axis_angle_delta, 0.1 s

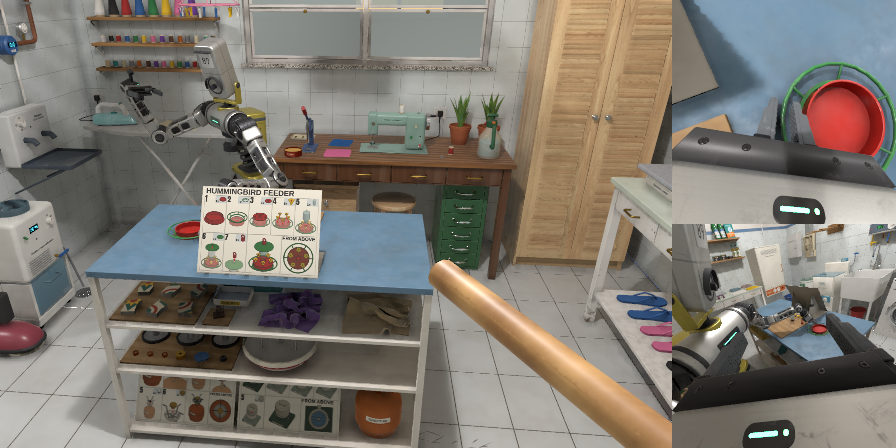R 367 -153 446, -22 97 -7, 97 23 6, 110. L 411 576 23, 63 18 -76, 27 -96 0, 18. Base. Camera 952 2350 880, -50 -76 -42, -84 55 0

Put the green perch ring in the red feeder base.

right position: 0.0 0.0 0.0
left position: 0.0 0.0 0.1; rotation: 0.75 -0.66 -0.04 0.2; gripper: 2.1
base: 0.0 0.0 0.0
